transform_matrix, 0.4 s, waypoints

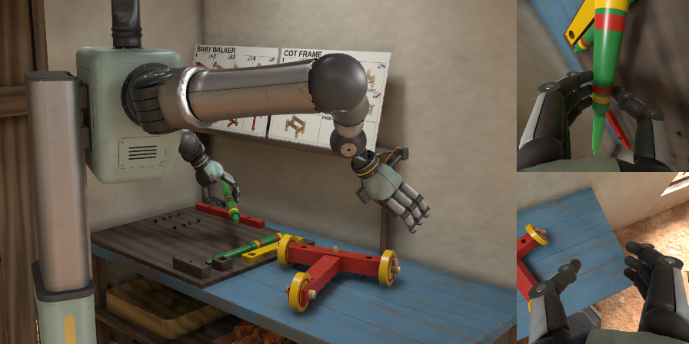R 605 -264 303, 64 -2 -77, 6 -100 7, 65, tips 0 -42 145, 23 41 147, 0 41 147, -23 41 147. L 455 492 161, 56 -2 -83, -80 23 -55, 25, tips 0 21 144, 23 -21 146, 0 -21 147, -23 -22 147. Base. Camera -228 -1432 731, 37 90 -23, 93 -38 0
right matrix: 0.765 0.063 0.641 0.605 0.096 -0.995 -0.017 -0.264 0.637 0.075 -0.767 0.303; gripper: 0.065; thumb: 0.000 -0.042 0.145; index: 0.023 0.041 0.147; middle: 0.000 0.041 0.147; ring: -0.023 0.041 0.147
left matrix: -0.203 -0.801 0.563 0.455 -0.973 0.230 -0.023 0.492 -0.111 -0.553 -0.826 0.161; gripper: 0.025; thumb: 0.000 0.021 0.144; index: 0.023 -0.021 0.146; middle: 0.000 -0.021 0.147; ring: -0.023 -0.022 0.147
base: 0.000 0.000 0.000

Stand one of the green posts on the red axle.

right matrix: 0.765 0.063 0.641 0.605 0.095 -0.995 -0.016 -0.264 0.637 0.074 -0.768 0.303; gripper: 0.066; thumb: 0.000 -0.043 0.145; ring: -0.023 0.040 0.147
left matrix: -0.435 -0.513 0.740 0.495 -0.829 0.548 -0.107 0.355 -0.351 -0.660 -0.664 0.205; gripper: 0.010; thumb: 0.000 -0.001 0.135; index: 0.023 -0.009 0.142; middle: 0.000 -0.008 0.143; ring: -0.023 -0.008 0.143
